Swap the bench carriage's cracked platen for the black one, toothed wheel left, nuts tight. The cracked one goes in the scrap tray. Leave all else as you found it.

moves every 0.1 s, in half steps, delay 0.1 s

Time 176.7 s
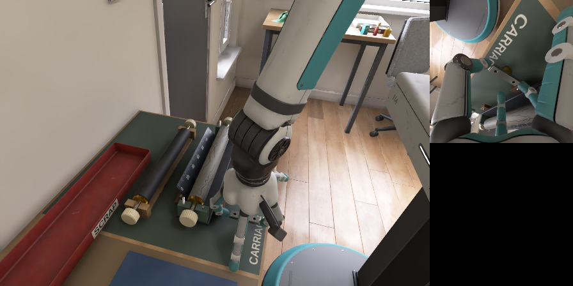C538 R523615340505597522416492554070t500457647i612463629m525535646r475535647l387464629e560460336

R501454504494496505500
R497452507486492508500r501499500
R492470513482486513500t500502500m500499500
R486492518480482520500t500506499i497501503m498496499r503496499l502500502
R481502526480482524500t500502500i500501500m499498500r501498500l500499500
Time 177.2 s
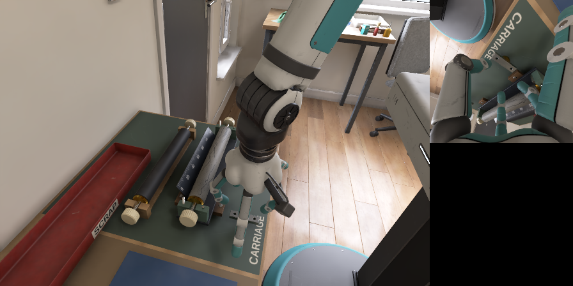C538 R522606341499599514413492549068t500459647i613463629m525535646r475534647l388464629e568453341

R481502531484484529500t500502500r501498500
R480498537489486530500t500505498i498501502m497497499r503496499l501501501
R482492537495488528500t500501500i501499499m499499500r501498500l500500499
R483488542501488529500m500500501r500500501l499500499
R484482553506490533500t500502500i499500500m499498500r501498500l500501500
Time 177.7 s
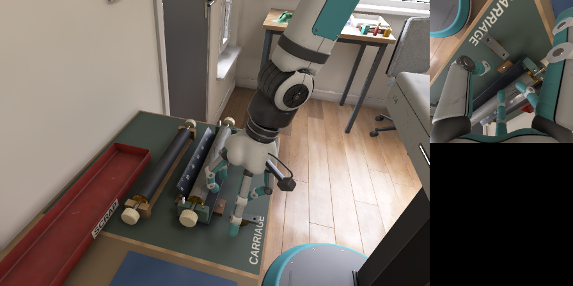C538 R515606348473596500411475538058t500465645i611464630m522531646r478530646l389464631e570451350

R486478567512492533500t500500501i501500499m500500501r501500500l499500499
R490478571516492533500t500502500m498497500r502498500
R493484569519494530500t500500501m500499500r501499500
R497494564523498525500t500505499i498500502m497496499r503496499l502500502
R499506550521500519500t500501500i500500501m499498500r501498500l500499500
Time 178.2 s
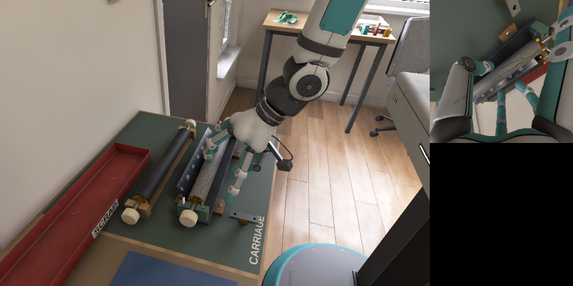C538 R510601367444583508421444525055t500465647i613464629m522530646r480529646l388464629e570451359

R498516528514502512500t500503499m498498499r501498499l500500501
R499518513507502507500t500499501m499499501r499500501l499500499
R501512504
R503506500501502502500i501499498l499500499
Ri502499498l498499498
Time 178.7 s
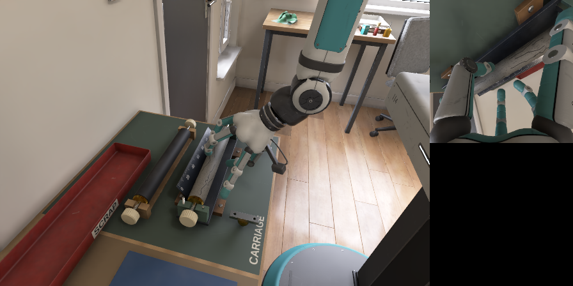C538 R509604373438577516426436520051t500467647i611464631m520527647r480527647l389464631e564455361

hold
Ri503499497l497499497
Ri501500499
hold
Ri501500499
hold
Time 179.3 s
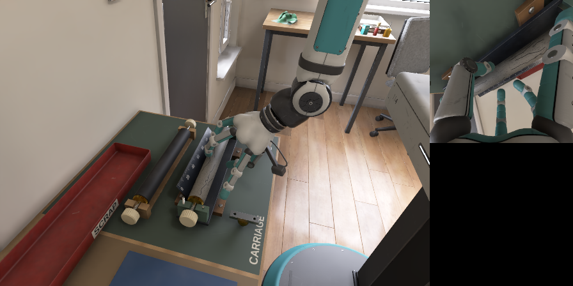C538 R510605373438577516426436520051t500466647i611464631m520527647r480527647l389464631e563456360

hold
R492508503
R485518506
R483522507
R485518506
R492512503
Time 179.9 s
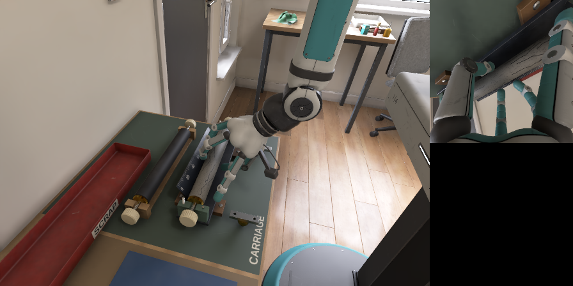C538 R506609374438577516426436520051t500466647i611464631m520527647r480527647l389464631e560459361

R497506502
hold
R501500502
Rt500503500m498498500r502498500
Rt500506500m496495500r504495500
Rt500509500m495492500r506493500
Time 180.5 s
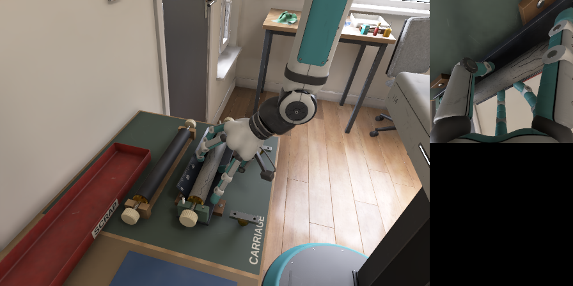C538 R505610374438577516426436520048t500468647i611464631m519526647r481526647l389464631e557461362

Rm496495499r504495499
Rm496494499r504495499
Rt500507497m496495498r503495498l498500498
Rt500519490i499500501m491486492r509487493l501500501
Rt500529481i496501503m486479485r514479486l504501503
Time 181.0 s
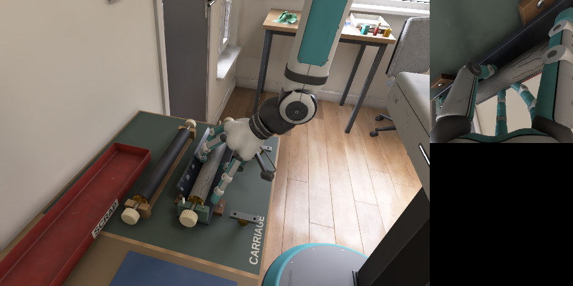C538 R505610374438577516426436520035t500474648i611464631m514521647r485521647l389464631e557461362

R503496500t500531480i494502505m485477484r515478485l506502505
R503484500t500531480i494502505m486477484r513477485l506502505
R503470500t500531480i494502505l506502505
R503462500i494502505m488476485r511477486l506502505
R501460502m489476485l504501503
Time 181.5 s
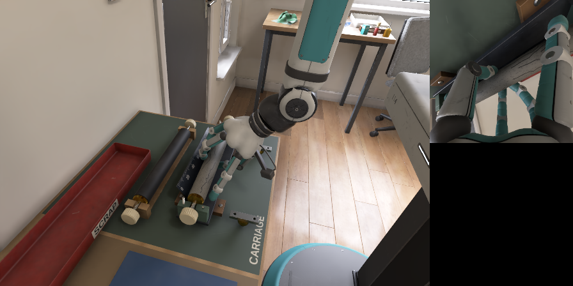C538 R505608374438577516426436520031t500475646i604466637m511520646r489520646l396466637e560459361

R498454504
R491448504498498501500m490476486r510477486
R460452502496498498500
R424464500493498493500m490476485r509476485
R399482496491498487500
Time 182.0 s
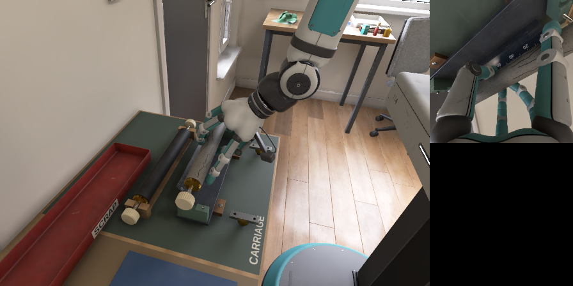C538 R499596374439578514425437521031t500475647i600468640m511519646r489519646l400467640e570451359

R392498494491498484500m491475485r508476486
R391502492492498481500
R390500491490498480500
R389492486492498479500
R392486479492498479500m492475485r507475486
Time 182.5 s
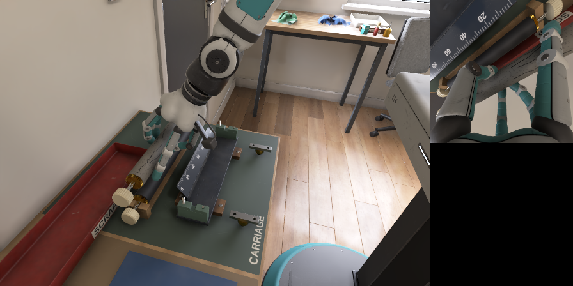C538 R472596372451587507416451524031t500475647i600468640m511519646r488519646l400467640e560458359

R397484470494498477500
R406484462492498476500
R418486448494500475500t500532479m493474485
R429488435495500476500
R442494423498500477500m494474485r506475486
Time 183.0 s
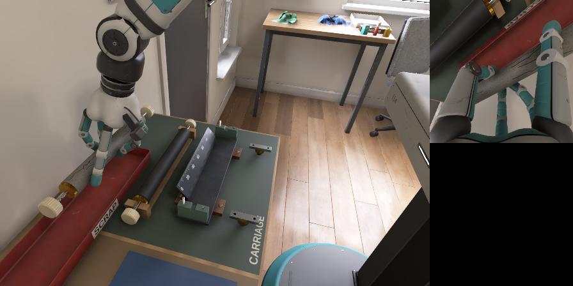C538 R444595360476597501406477525031t500475647i600468640m512519646r488519646l400467640e542479354

R457500413500500476500
R472512417499500478500
R484528437501502484500
R494538465501502492500m495474486r505475487
R501534484
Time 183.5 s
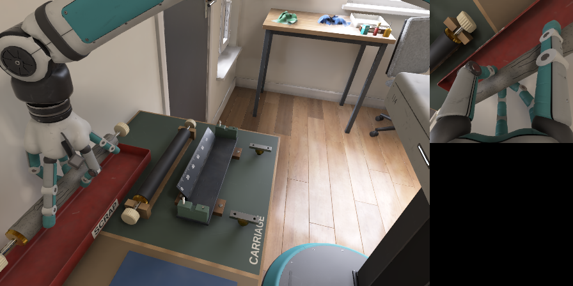C538 R435600340496600501404495526031t500475647i600468640m512519646r488519646l400467640e533501345

R503522498
R503510500498500501500
R501502502m496474486r504475487
hold
hold
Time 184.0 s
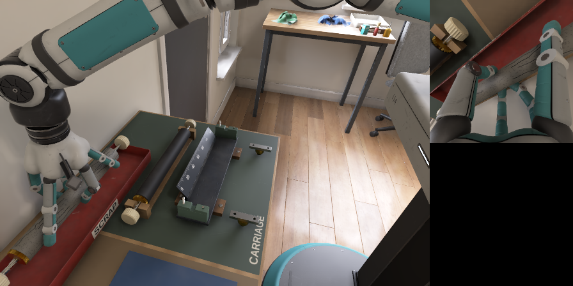C538 R435606339496600501404496526031t500475647i600468640m512519646r488519646l400467640e532503345

Rm497474486r503475487
hold
hold
R504512502500498503500
R506528501499498506500m498474486r502475487
R506540501
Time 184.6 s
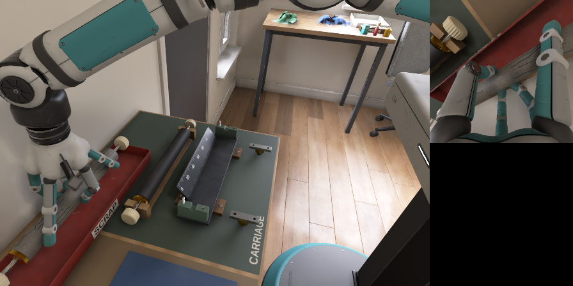C538 R435607339495600501403495526031t500475647i600468640m512519646r488519646l400467640e532504345

R503538500
R504530502m498474487r501475488
R504516502
R501506502
R503506500t500525485m496480490r504481491
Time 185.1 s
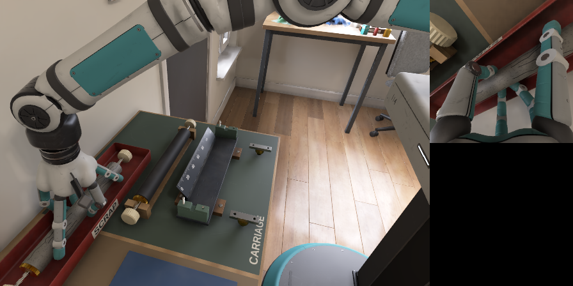C538 R435617339494600501403494525031t500475647i600468640m512519646r488519646l400467640e531508345

Rt500509496m499493498r501494498
Rt500499500m501500500r499500500
Rm501500500r499500500
Rm501501500r499500500
Rt500500499r499501500
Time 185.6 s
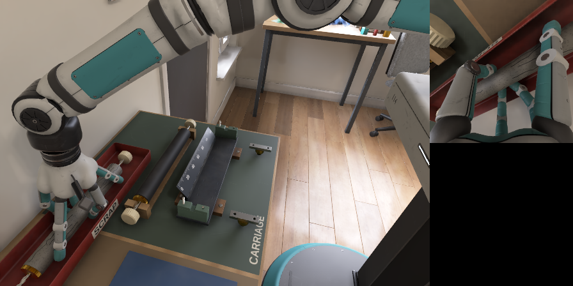C538 R435618339494600501404494525035t500472647i600468640m513520646r487520646l400467640e531509345

Rt500498500m502502500r498502500
Rt500496500i504499497m505505500r495505500l496499497
Rt500496500i507498495l492497493
Rt500499499i510497492m503503500r497503500
Ri507498494l494498495
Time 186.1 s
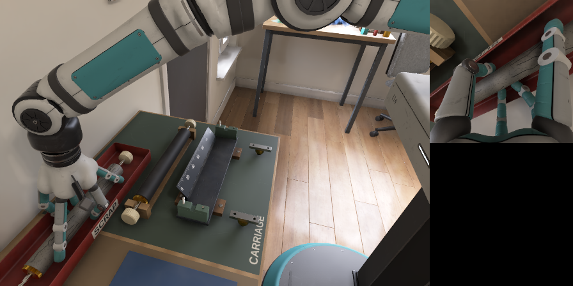C538 R435618339494600501403494525044t500468647i603467638m517524646r484524646l398467638e531510345

Ri506498495m501500500
Rt500501500i504498496l495499496
Rl491497492
hold
R501494502t500499500i501500499m501501500r499501500l493498494
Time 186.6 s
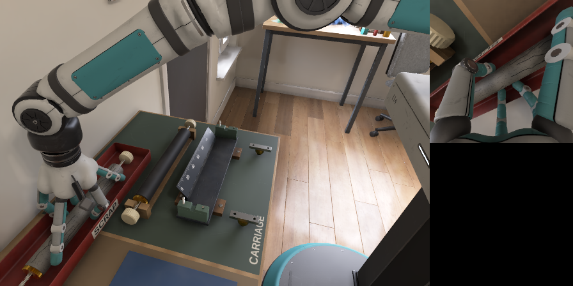C538 R435618339494600501403494525046t500469646i612463630m518525646r483525646l393465635e531509345

R501476502
R504454505t500498500m501502500r498502500l499500499
R511434515t500497500m501502500
R521428532499500498500t500498500
R540448560499502496500m501501500
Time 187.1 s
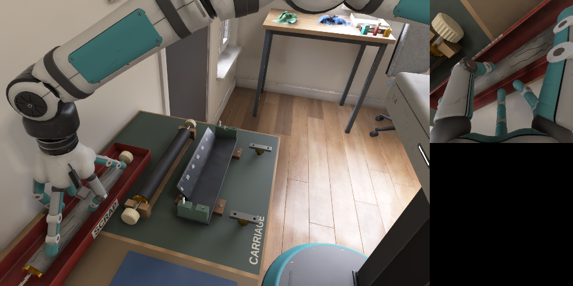C538 R436610340493600501404494525050t500466647i612463629m519527646r481527646l387463629e532503346

R558476584500502493500m501501500r499501500
R570494590500500493500
R576498586499500491500
R582498579499502491500
R586496576500502493500
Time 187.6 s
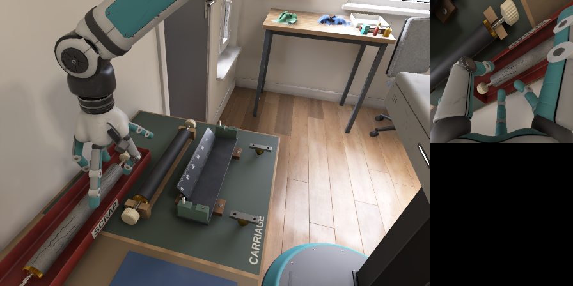C538 R451603361499600500403499526053t500465647i613463629m520528647r480528646l387463629e538486356

R586498569500500493500
R581498558500500493500
R561502540498500494500
R538506522
R519508509
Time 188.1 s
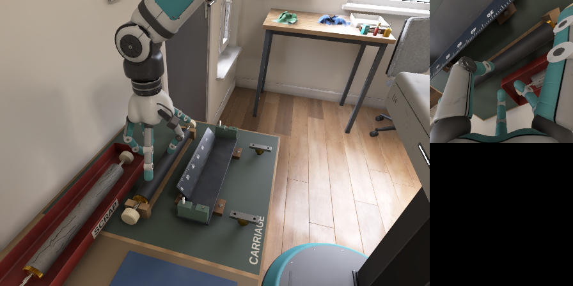C538 R473604377505600498404505527053t500465647i613463629m520528647r480528646l387463629e546475365

R508504504
hold
hold
R501498502
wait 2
R501514502
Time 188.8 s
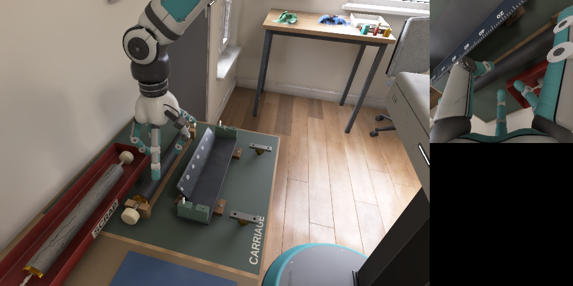C538 R474605378505600498404506527053t500465647i613463629m520528647r480528646l387463629e546475365

R502528503
R504534502500502500500
R504532502
R504530499
R503524500
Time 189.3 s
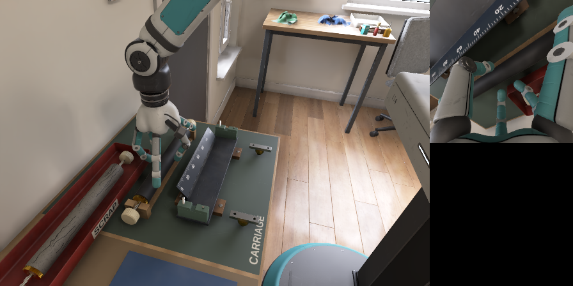C538 R474612378506600498404506527053t500465647i613463629m520528647r480528646l387463629e544479365

R503516500
R504508502
hold
hold
Rt500502500m499499500r500499500
